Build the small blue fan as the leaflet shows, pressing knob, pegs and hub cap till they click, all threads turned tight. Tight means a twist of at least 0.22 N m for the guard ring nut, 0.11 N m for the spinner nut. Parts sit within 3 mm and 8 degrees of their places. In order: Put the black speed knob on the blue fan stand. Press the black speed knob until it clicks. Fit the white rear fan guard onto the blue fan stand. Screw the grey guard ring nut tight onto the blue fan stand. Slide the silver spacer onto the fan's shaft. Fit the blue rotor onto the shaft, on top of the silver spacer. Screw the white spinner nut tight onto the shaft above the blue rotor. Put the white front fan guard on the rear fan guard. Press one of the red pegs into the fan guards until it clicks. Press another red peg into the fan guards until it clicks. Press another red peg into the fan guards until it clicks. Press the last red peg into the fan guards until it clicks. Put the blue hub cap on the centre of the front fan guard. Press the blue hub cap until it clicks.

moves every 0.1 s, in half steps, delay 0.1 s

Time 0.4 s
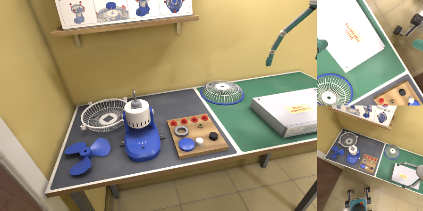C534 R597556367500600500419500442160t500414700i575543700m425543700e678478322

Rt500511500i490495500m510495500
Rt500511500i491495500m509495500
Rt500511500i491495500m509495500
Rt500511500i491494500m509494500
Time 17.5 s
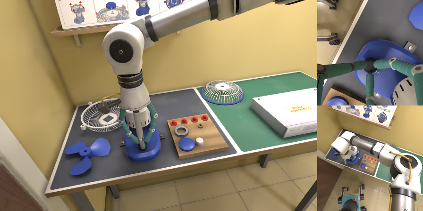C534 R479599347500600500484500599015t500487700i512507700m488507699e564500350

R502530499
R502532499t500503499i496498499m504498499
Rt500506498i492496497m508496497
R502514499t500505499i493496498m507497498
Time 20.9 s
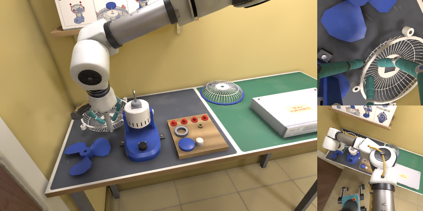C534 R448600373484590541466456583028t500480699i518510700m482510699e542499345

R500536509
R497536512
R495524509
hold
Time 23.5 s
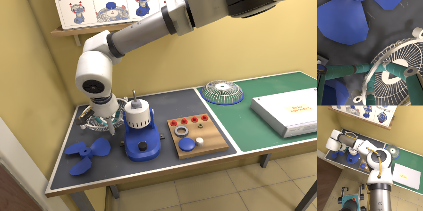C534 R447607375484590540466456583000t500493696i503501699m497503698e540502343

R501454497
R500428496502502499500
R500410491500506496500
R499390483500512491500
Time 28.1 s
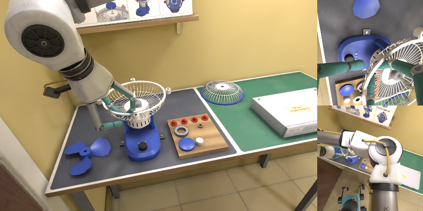C534 R468575348513590542530456585021t500480698i513507699m487508699e539486346

R498486492t500502501m498500500
R494466483t500504501
R494452478501502502500t500494501i507504500m492504501
R499452478499504503500t500487500i512507500m487507500
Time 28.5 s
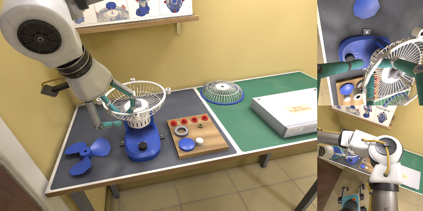C534 R468573347513590542530456585024t500481700i516509700m485510699e539486346

R520458482495514509500t500484500i517510500m482510500
R549462488492524517500i510506500m489506500
R583466494491536522500m496502500
R613470496489542527500
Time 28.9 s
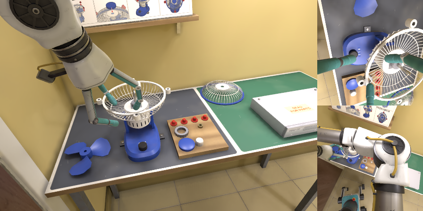C534 R471566344511591539539460583060t500464700i532518700m468519700e542483348

R631484500487546528500
R637502509487544528500
R635526518487540524500
R626550529487534519500
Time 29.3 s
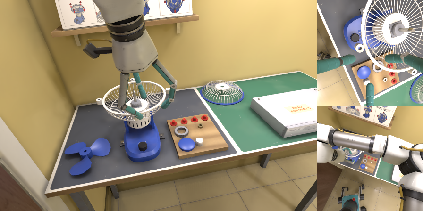C534 R491565345505595531563474573060t500464700i532518700m468518700e567483353

R610570541485528516500
R591588552483522515500
R567600563480518514500
R547608571476516511500
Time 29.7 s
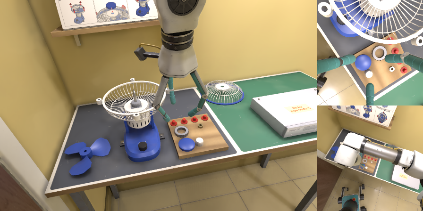C534 R508576351500598522576486564060t500464700i532518700m468518700e592488351

R525606572476516509500
R510600568476516509500
R502586552481514507500
R497570532487510506500
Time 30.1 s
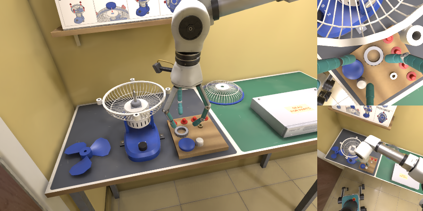C534 R512592360496599510581497558060t500464700i532518700m468518700e600495348

R497550512
hold
R499512498
hold
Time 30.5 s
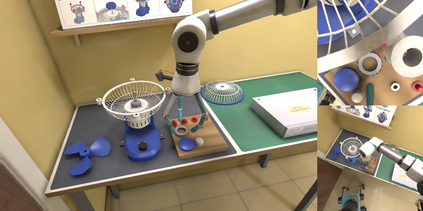C534 R512602364494600504584503555060t500464700i532518700m468518700e599500348

hold
hold
R498508496e496498502
R498518496
R496526497
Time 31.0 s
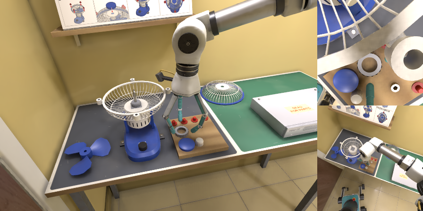C534 R512602364494600504584503555060t500464700i532518700m468518700e599500348

R496526497
R498518496
R499508498
hold
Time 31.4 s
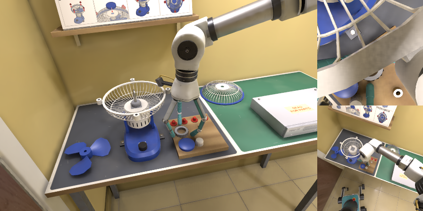C534 R511606364494600504584503555060t500464700i532518700m468518699e597501348

Rt500503500i497498500m502499501
Rt500506500i495497500m504498501
hold
Rt500506500i495497500
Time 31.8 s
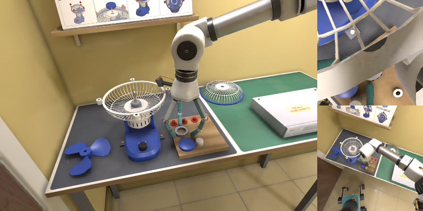C534 R511606364495600504584502555055t500467700i529517700m469518699e597501348

Rt500506500i495497500
Rt500506500i495497500m504498501
Rt500506500i495497500
Rt500501499i499499499
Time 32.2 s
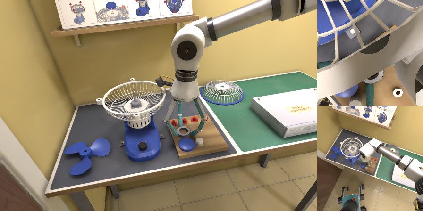C534 R512606364495600504584502555046t500474700i524514700m469517699e597501348

Rt500504498i495496498m504498499
Rt500509497i489493496m510495498
Rt500513497i484490496m516492497
Rm515492497
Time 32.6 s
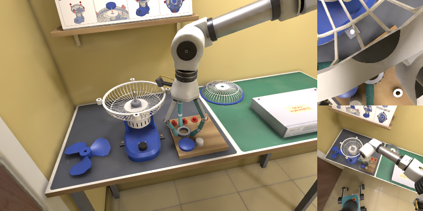C534 R512606364495600504584502555045t500475699i523514699m470517699e597501348

hold
Rt500511497i486490495
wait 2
R498480496500496500500
R500456496500490500500
R507418492502478499500
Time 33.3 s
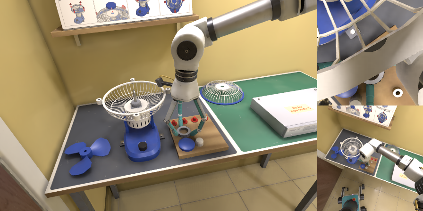C534 R511606364495600504583502556043t500476699i522514700m470517699e597501348

R516390488502464499500
R525370482504448498500
R526362479504436498500
R509362482503422496500
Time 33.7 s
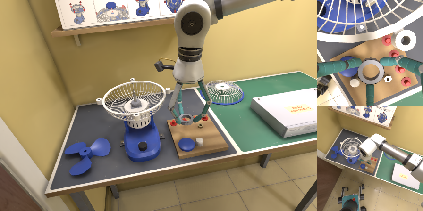C534 R513592363494600504573501568043t500476699i522514700m470517699e602494348

R488368488502414495500
R450382497502402495500
R418396508502394495500e425462524
R388416515500386496500
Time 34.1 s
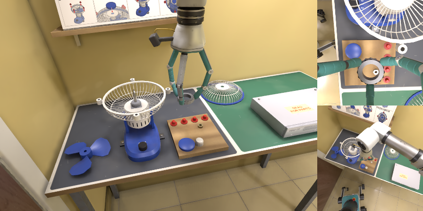C534 R511569362494600503529499596043t500476699i522514700m470517699e604487349

R372436520500380496500
R363458524498376496500
R364476526499376498500
R380494523497386499500
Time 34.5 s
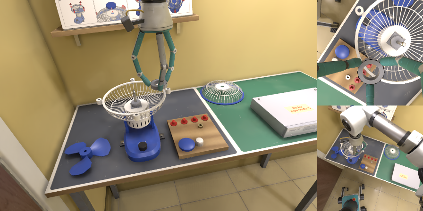C534 R494560365496600500473499596043t500476699i522514700m470517699e585483353

R405506518498400501500
R438518509498428501500
R467530505501452502500
R487542500
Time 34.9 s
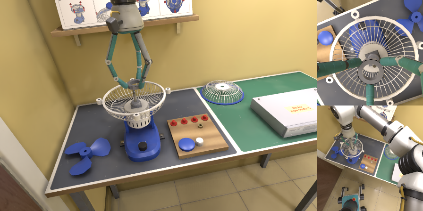C534 R477561368498600495423501564043t500476699i522514700m470517699e567483353

R496550500
R499538498
R499522498
hold
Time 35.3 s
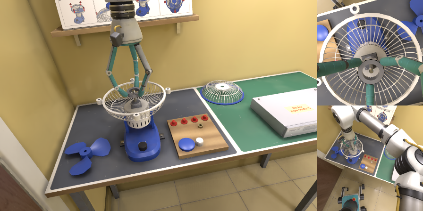C534 R476568369498600496419501558043t500476699i522514700m470517699e564487352

hold
hold
hold
R499510494498492501500
R499522489498486501500
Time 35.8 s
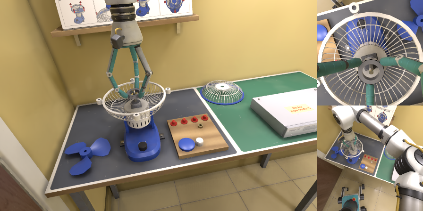C534 R476568369497600496419500558043t500476699i522514700m470517699e564487352

R499530489
R499530494
R498526496
R500522496
